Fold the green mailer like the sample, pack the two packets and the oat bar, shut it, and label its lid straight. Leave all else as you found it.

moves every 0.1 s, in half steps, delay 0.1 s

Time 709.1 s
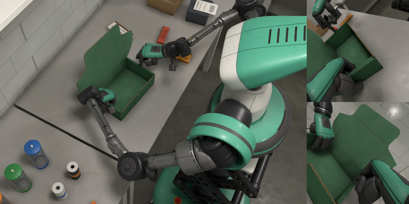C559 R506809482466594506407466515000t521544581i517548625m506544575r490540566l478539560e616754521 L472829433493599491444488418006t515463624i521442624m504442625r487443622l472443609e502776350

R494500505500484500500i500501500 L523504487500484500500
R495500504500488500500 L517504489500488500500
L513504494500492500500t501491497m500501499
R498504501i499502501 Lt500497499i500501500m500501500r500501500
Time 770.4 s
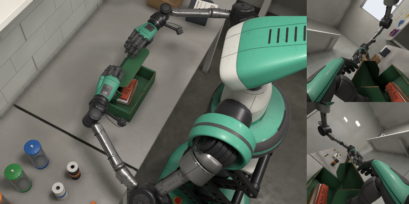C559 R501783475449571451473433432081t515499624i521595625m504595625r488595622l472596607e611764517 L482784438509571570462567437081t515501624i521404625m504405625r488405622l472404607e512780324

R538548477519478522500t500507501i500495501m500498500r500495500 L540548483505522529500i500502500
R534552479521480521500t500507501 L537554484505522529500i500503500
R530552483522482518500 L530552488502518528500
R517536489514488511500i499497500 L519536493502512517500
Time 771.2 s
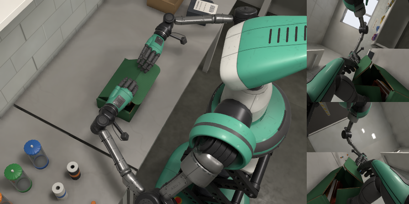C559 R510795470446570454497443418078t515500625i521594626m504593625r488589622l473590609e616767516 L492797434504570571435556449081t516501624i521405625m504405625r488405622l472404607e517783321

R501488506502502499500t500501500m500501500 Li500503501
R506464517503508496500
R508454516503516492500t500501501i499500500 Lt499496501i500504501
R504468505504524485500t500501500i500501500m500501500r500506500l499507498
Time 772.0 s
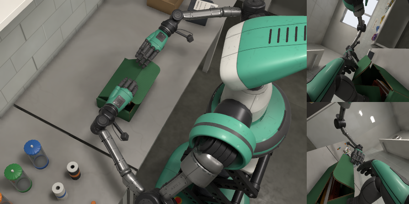C559 R510788471447580473467451420079t515500624i521594626m504594625r488595622l472596607e623757519 L492797434504570571435556449080t515500625i520404625m504406625r488409622l473407608e517783321

R495492489505534482500 Lt500493501i500505501m500503500r500503500l500502501
R495492489505536482500
R497490488504534480500
R496490487506534480500
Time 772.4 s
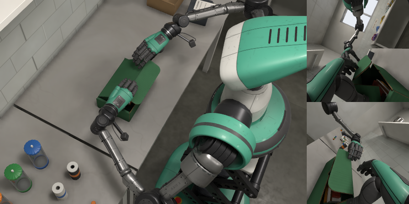C559 R509787470452587486445458427080t515499624i521594626m504594625r488595622l472596607e624751521 L492797434505570571435556449078t515499625i520405626m504407625r488411622l473409609e517783321

R494492487506534480500
R492492488507534481500
R493492490505536482500
R493492490505536482500
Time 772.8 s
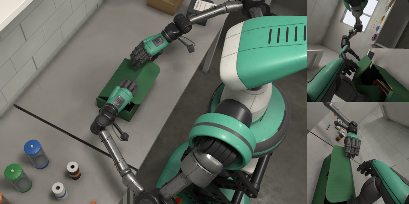C559 R509785468462593499426469441081t514498624i521594626m504594625r488595622l472596607e620749521 L492797434505570571435556449078t515499625i521405626m504407625r488412622l473409609e517783321

R491494491504536480500t501502501
R489496490501534479500
R489502487498534481500
R489506487494536483500
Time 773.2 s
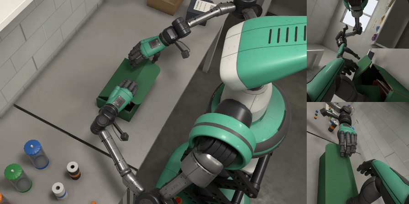C559 R508784466476597508410481460079t515500625i521594626m504594625r488595622l472596607e611751521 L492797434505570571435556449078t515499625i521405626m504407625r488412622l473409609e517783321

R492508488492536484500
R491508486491534482500t500499500
R491510486491534482500
R489510487491534482500e446504484
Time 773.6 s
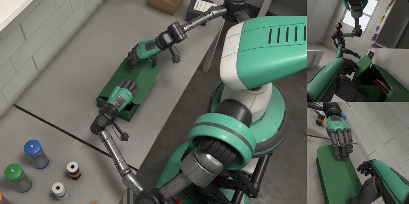C559 R506786463489599507402491484080t515499625i521594626m504594625r488595622l472596607e601754519 L492797434505570571435556449078t515499625i521405626m504407625r488412622l473409609e517783321

R489510487491534482500e450502484
R489508487492534484500
R491508486492534484500
R490510489491534482500 L501500502
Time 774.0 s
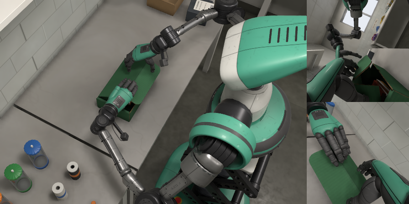C559 R505788460502600501400502508080t515499625i521594626m504594625r488595622l472596607e591755516 L492797434505570571435556449078t515499625i521405626m504407625r488412622l473409609e517783321

R490514489492530484500 L492488497497500499500i500505500
R491524491493528486500 L478466491492498497500
R494526492495520489500 L458462496485494496500
L444482514475488494500
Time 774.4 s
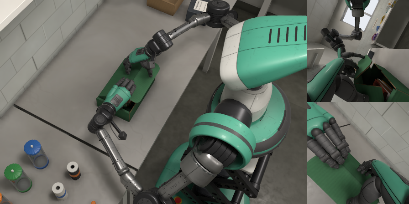C559 R503792458513599494405514528081t515498625i521594626m504594625r488595622l472596607e583757512 L489793433505572569437555446073t516496625i521408625m504408625r488412622l473409609e516781321

L436504533469484491500t500506499i500497500m500497500r500494500l500495498
R501502502502500499500t500501500 L431512540465484488500e449470560
L431512540465484488500t500506499
R500502500 L430512538464484491500
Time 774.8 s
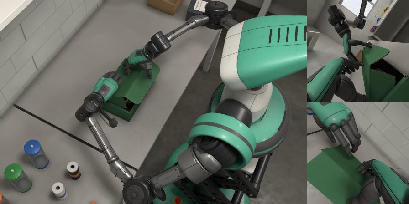C559 R503793458514599494406515531081t515498625i521594626m504595625r488595622l472596607e582758511 L476794438505585552446546430078t515499625i521406626m504406625r488406622l473406607e507776329

Rt500502500 L432512539465484492500
R502502499 L433514541467484491500
L439518543469484491500
Rt500502500 L446524544470486492500
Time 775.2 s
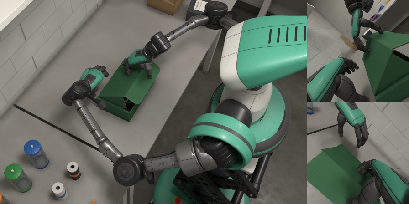C559 R503793458514599494406515531081t515499624i521594626m504595625r488595622l472596607e581758511 L463798445506595531457531415079t515501625i521406626m504406625r488406622l473405607e499769345

L471540550478490495500
L507560556488494497500
R499502498499500503500t500502500 L535578563
R495504494500500504500 L544584563
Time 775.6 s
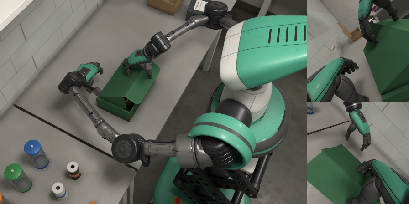C559 R503793458514599494406515531081t515499624i521594626m504595625r488595622l472596607e581758511 L459807455509598518463520409080t515501625i521406626m504406625r488406622l473405607e497764362

R490506489503498507500t500503500 L541570549
R488510488506498513500t501503500i500500499 L534544524e512520501
R487514491507500514500 L521520503e503512483
R488518497508500516500t502503500
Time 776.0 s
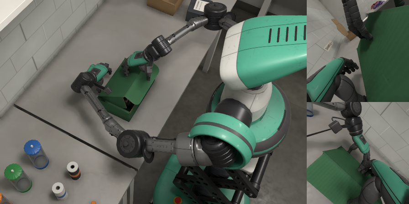C559 R501794456507600496405508531081t513499624i521594625m504594625r488595622l472596607e581759510 L467819463508598518463520409080t515501625i521406626m504406625r488406622l473405607e501770368

R486520502507500514500i500500501
R488518508505500511500t503503501i500500501
R492510506
hold
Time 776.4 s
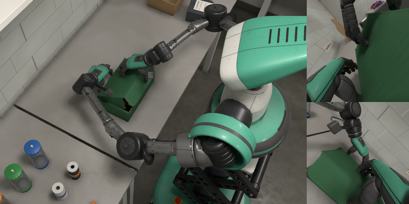C559 R498797457499600500405499531082t515497624i521594626m504594625r488595622l472596607e582761510 L468819463508598519463520409080t515501625i521406626m504406625r488406622l473405607e501770366

hold
R500500500t502506501
hold
hold
Rt501506501
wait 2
R490506503501502502500
R483512506502502504500
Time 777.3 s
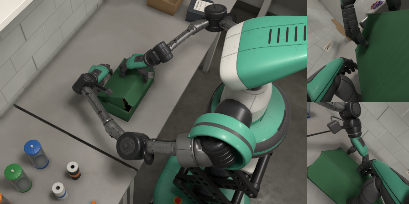C559 R499797457499600500405499531081t515499624i521594626m504594625r488595622l472596607e582761510 L468819462508598519463520409080t515501625i521406626m504406625r488406622l473405607e501770366

R481518507503502507500t501506501
R486522507504502509500
R493526503505502511500t502507501
R498526501506500513500t502508501
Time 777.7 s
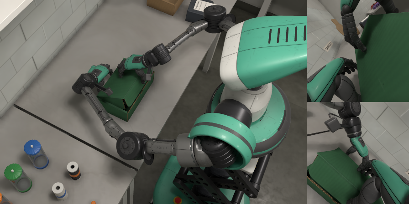C559 R496800458496600502405496532082t514497624i521594626m504594625r488595622l472596607e582762509 L468819462508598519463520409080t514501624i521406626m504406625r488406622l473405607e501770366

R500520500505500511500t502509501 Lt502500500
Lt503499500
Rt503510501
hold
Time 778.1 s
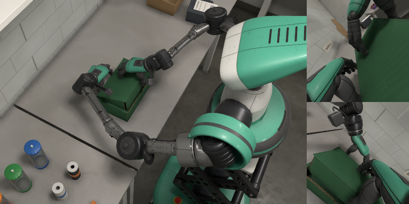C559 R496803458490599505406489532082t514497624i521594626m504594625r488595622l472596607e583764509 L468819462508598519463520410080t513501624i521406626m504406625r488406622l473405607e501770366

Lt504500500
Rt503509501
Rt503509501
R498506501501500502500 Lt504500500
R499512498502500504500i500501500m500501500r500501500l500501500
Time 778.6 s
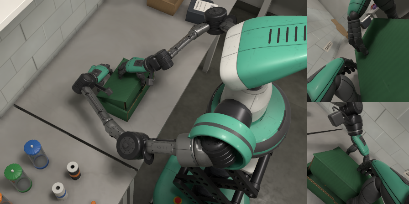C559 R496804458490599505406489532081t515499624i521594626m504594625r488595622l472596607e583764509 L468819463508598519463521410079t514500624i521406626m504406625r488406622l473405607e501770367

R503510496498500496500
R506508495493500486500m500499500r500500499l500499500
R505506497488500475500t503509501m500498500 Lt504501501
R502508499485500469500t501505501i500497500r500498500l500498501
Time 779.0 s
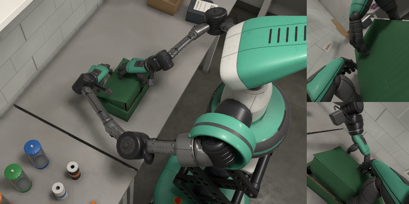C559 R496804457491600504406491532083t516499624i521597625m504598625r488595622l472595607e583765509 L468819463508598519463521410079t514500624i521406626m504406625r488406622l473405607e501770367

R496510502486500471500t498502500i500494500m501493501r500497500 Lt504500501
R492514502490500478500t498501500i500493500r500495500l500499501
R492518502t498501500i500493500r500495500l500498501 Lt505499500
R495522503497498495500i501492501m501493502r500494500l500497501 Lt505498500
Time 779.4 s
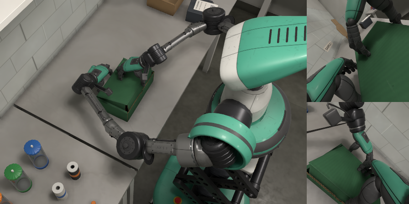C559 R496804457505600497406506533086t517495624i520595625m503597624r488592621l472592608e580763508 L467819462508598519463521410081t514502625i521406626m504406625r488406622l473405607e501770367

R496526502502498499500t498505501i501492501m501493502l500497501
R496530502504500503500t498505501m501494501e503504501
R498530501503500501500m501494501
R498530501502498499500t498507502m501494501l500499500
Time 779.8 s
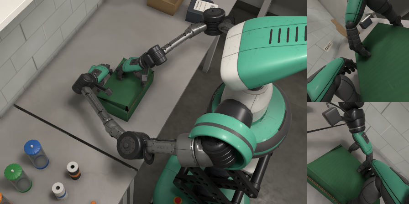C559 R495805457501600499406501533087t517489623i521590625m503591624r488586621l472589609e581764508 L468819462508598519462521410080t514501624i521406626m504406625r488406622l473405607e501770367

R498530501501498497500t498514503m501498501r500498500l500497500
R498530501500498496500t499531504i500488500m501494500 Lt506499500
R499528503t500548502i500481499m501491500
R499524503497498490500t500553500i500478499m501489500
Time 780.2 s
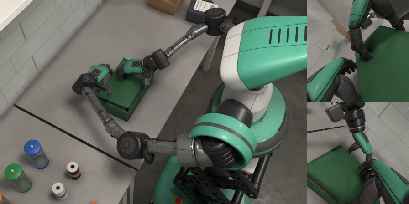C559 R495807457494600502406494533088t517486622i521588625m503590624r488585621l472586609e582765508 L468819462508598519462521410079t514501624i521406626m504406625r488406622l473405607e501770367

hold
Rt501551499i500477498 Lt507500501i501500500
hold
R499516503495500485500t501547500i500479499m501490500r500501501l500501500 Lt508500501
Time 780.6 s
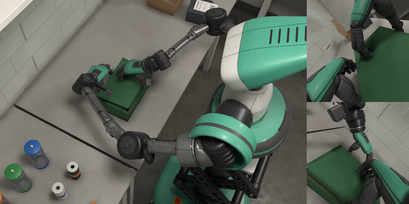C559 R495807457493600502406493532084t516490623i520588625m503590624r488584621l472586609e583765509 L468819462508598519462521410079t514500624i520406626m504406625r488406622l473405607e501770367

R505502502491500478500t500532502i501491501m501496501r500505501l500505499 Li501499500
R507492501487500469500t500513502i501503501m501503501r500510500l500509498
R500490504484500459500t500503500i501508500m500505500r500511500l500510497 Lt508498500
R494494505483500460500t500503501i501497500m500498501r500500499l500500501 Li501500500
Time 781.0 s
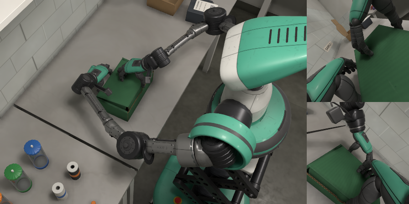C559 R496805457500600499406500533081t515496624i520590626m504593625r488589622l472591608e582764509 L467819462509598519462521410081t515502625i521406626m504406625r488406622l473405607e501770367

R489498505485500469500t500514502i500491500m500493501r500492500l500493502
R489500505491500482500t500515502i500489500
R491504504t500513501i500492500m500496500r500498500l500499500 Lt502498500i499500500
R495506503499498498500t500510499i500494500m500496500r500499500l500499500 Lt501498500
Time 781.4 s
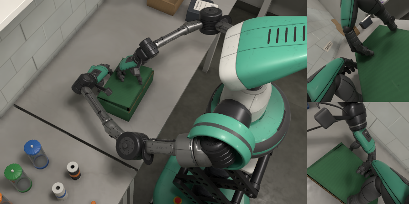C559 R495803458518598490408520532064t515507626i521584626m504589625r488587622l472589609e577762507 L467819462509598519463521410080t519501624i522406626m504406625r488406622l473405607e501770366

R496508502502498504500t500509499i500494500m500496500 Lt500498500
R500510500503500507500t500510498i500495499m500495500 Lt500499501
R504512498507500510500t500493499i500506500m500500501r500498500l500499500 Lt499499501
R507516497509500514500t500489499i500510500m500503500r500499500l501500500
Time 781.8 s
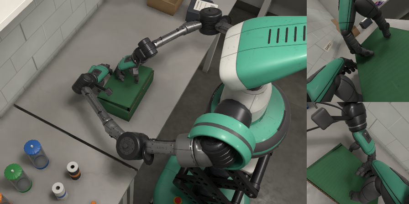C559 R493804458516598491407518532046t515519625i521577625m504583625r488586622l472588609e577762506 L468819463508598519463521410079t518500624i521405626m504406625r488406622l473405607e501770366

R508518498508500516500t500487499i500511500 Lt499499500
R508518498508500516500t500495500i500508500m500504501r500501500l500501500 Lt499500500
R506518499506500513500i500506500m500503501 Lt499500500
R504518498504500509500i500501500
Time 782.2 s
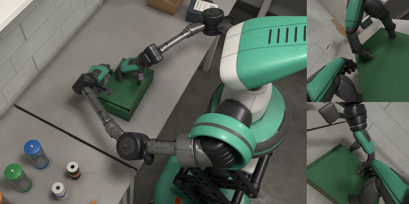C559 R494806458505600497406506533063t515508624i521588625m504585625r488585622l473588609e580764507 L468819462508598519463521409079t516500625i521405626m504406625r488406622l473405607e501770366

R504520498503500507500i500497500e508502503 Lt499500500
R502518499503500507500t500503500i500498500m500501500
Rt500508499i500497500m500499500 Lt499501500
Rt500512499i500495500m500498500
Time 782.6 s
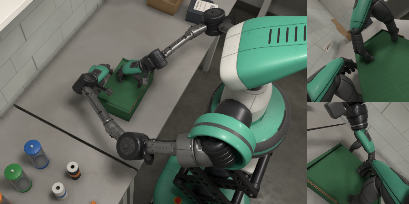C559 R494809458498600501406498533063t515508625i521588625m504584625r488586622l472588609e582765508 L468819462508598519463520409079t515500625i521405626m504406625r488406622l473405607e501770366

R502510499t500497500i500497500m500502501
Ri500497500
Rt500490500i500497500m500503501
Rt500492500m500504501
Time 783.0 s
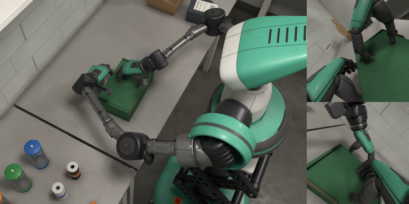C559 R494809458497600501406497533058t515512624i521587625m504583625r488586622l472588609e582765508 L468819463508598519463520409080t515501625i521405626m504406625r488406622l473405607e501770366

R502508499t500496500i500496501 L498498501
R503486501t500501500 L489478505
R503458501t500503500i500495500m500500501r500498500l500497500 L478454510i500502500m500502500r500502500l500502501
R498434501t500509500i500493500m500491500r500492500l500491500 L480430510t500494500i500507500m500508500r500508500l500507502
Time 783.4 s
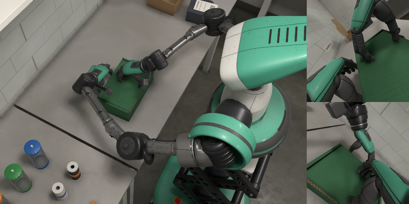C559 R495808457497600501406497533065t515506624i521585626m504586625r488586622l472588609e582765508 L467818463508598519463520409080t515501625i521405626m504406625r488406622l473405607e500770367

R500430500t500512500i500489500m500488500r500488500l500487500 L493420503t500490500i500511500m500512500r500512500l500512502
R502452499t500512500i500488500m500488500r500488500l500488500 L502416499t500491499i500511500m500512500r500512500l500511501
Rt500511500i500489500m500488500r500488500l500493500 L502418499t500491499i500511500m500512500r500512500l500511500
Rt500510500m500494500r500495500l500495500 L500446500t500490500i500512500m500512500r500512500l500511500
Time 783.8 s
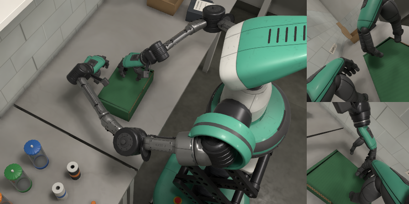C559 R495796458498600500406498533038t515519624i521571626m504573626r488573622l472574609e580761509 L465801464508598519463520409058t515491624i521418626m504419625r488419622l473419609e497763367

Rt500499500i500498500m500499500r500496500l500496500 L500476500t500489500i500512500m500512500r500512500l500511500
Rt500507498i500494498m500497499 Lt500489500m500505500r500505500l500504500
Rt500501500i500499500m500498500 Lt500490500i500506500m500505500r500504500l500503500
Rt500503500i500498500m500499500 Lt501494499i500505499m500503499
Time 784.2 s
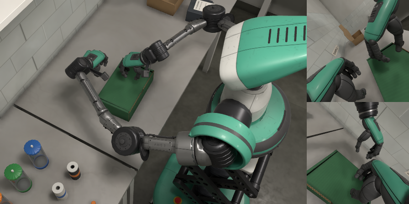C559 R495796458498600500406498533029t515524624i521566625m504568625r488568622l472569609e580761509 L465796464508598519463520409034t515480624i521430626m504431625r488431622l473430609e497762367

Rt501511498i500495499m500497499 Lt500501500i500502500m500501500
Rt500500501i500501500m500499500 Lt500498500m500501500
R502498499t499499500 L503498501t501488498i500506499m500503500
Rt499495501m500501501 Lt500499500i501500500m500501500
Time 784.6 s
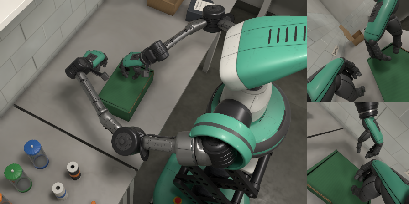C559 R495796458498600500406498533017t516532623i521562625m504565625r488567622l472569609e580761509 L465796464508598519463521409027t515476624i521434625m504433625r488433622l473431609e497762367

Rm500501500 Lt500501500
R502500499 Lt499504501
Li500499500
hold
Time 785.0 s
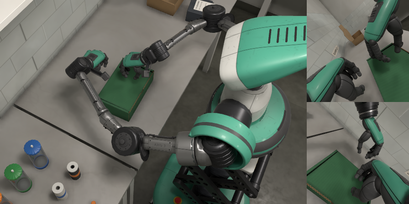C559 R495796458498600500406498533024t515527624i521566625m504566625r488567622l472569609e580761509 L465796464508598519463521409024t515473624i521434625m504434625r488433622l473431609e497762367

B498499496
B490495483
B478491464
B469487448
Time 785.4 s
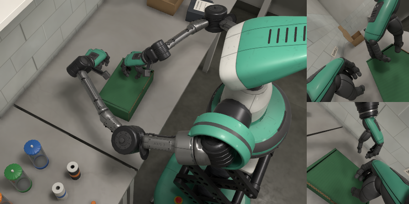C559 R498797460499600501407499536024t515527624i521566625m504566625r488567622l472569609e583761509 L468797467509598519461521410024t515473624i521434625m504434625r488433622l473431609e498762369

R513494500501500502500 B466486443
B470488450
B480492467
hold
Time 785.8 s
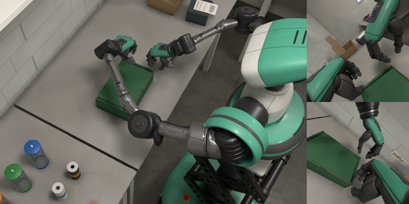C559 R524796472498600501413498549024t515527624i521566625m504566625r488567622l472569609e612761508 L496795484511598517448520417024t515473624i521434625m504434625r488433622l473431609e508762382

hold
hold
hold
hold
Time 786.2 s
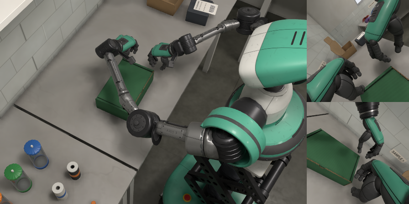C559 R523797473499600501413499550024t515527624i521566625m504566625r488567622l472569609e617761508 L495797485512598517447521417024t515473624i521434625m504434625r488433622l473431609e510762383

hold
hold
hold
hold
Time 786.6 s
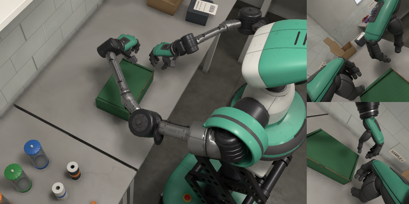C559 R524796473498600501413498550024t515527624i521566625m504566625r488567622l472569609e617761508 L496796485511598517447521418024t515473624i521434625m504434625r488433622l473431609e510762383

hold
hold
Rt500497501i500504501m500501500
Rt500487502i501516503m500510502r500493497l501497499
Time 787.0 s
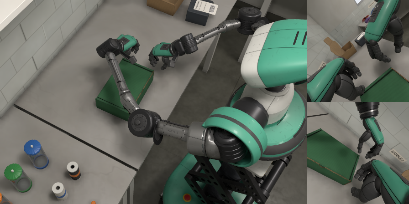C559 R524796473498600501413498550024t515527624i521566625m504567625r488567622l472569609e617761508 L496796485511598517447521418024t515473624i521434625m504434625r488433622l473431609e510762383

Rt500473502i502526502m501524503r501477479l504482491
Rt500468499i503532498m502530501r502472457l507470473
Rt500474496m502529498r504484457l505475458
Ri501513496r501498470l503490463
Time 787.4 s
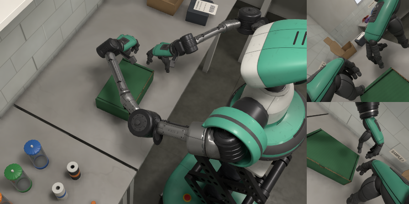C559 R524796473499600501413498550084t515497626i523598627m505594628r491540588l478542590e617761508 L496796485512598517447521418024t515473624i521434625m504434625r488433622l473431609e510762383

Rm501508498r499502487l500499482
Ri500502499r500500493l500501493
Rr500500498l500501497
Rr500500498e502524490
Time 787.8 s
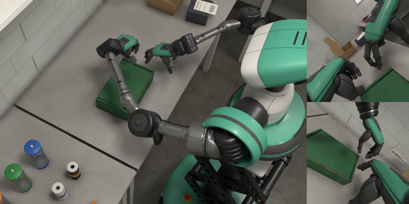C559 R524796473498600501413498550096t515488623i523602626m506606625r490540567l478538560e617761508 L496796485512598517447521418024t515473624i521434625m504434625r488433622l473431609e510762383

Rr500500499e502552477
R501500497e503572465
R499500498e500574458
Re499574452
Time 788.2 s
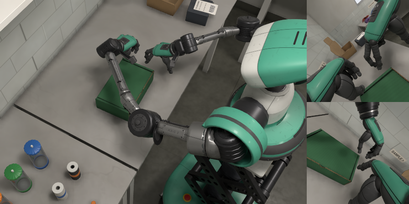C559 R524796473499600501413498550096t515487623i523602626m506606625r490540566l478539560e617769504 L496796485511598517447521418024t515473624i521434625m504434625r488433622l473431609e510762383

R500500500e499572447
Re498568441
Re496564436
Re493560430
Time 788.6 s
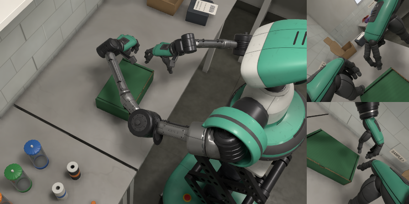C559 R524796473499600501413498550096t515487623i523602626m506606625r490540566l478539560e617783494 L496796485512598517447521418024t515473624i521434625m504434625r488433622l473431609e510762383

Re493556426
R505500506502498504500t500503501i500499500m500496500e503548432
R533500535504498509500t500509502i500494500m500491500e543536470
R563500565507496514500t500511501i500492499m500488500
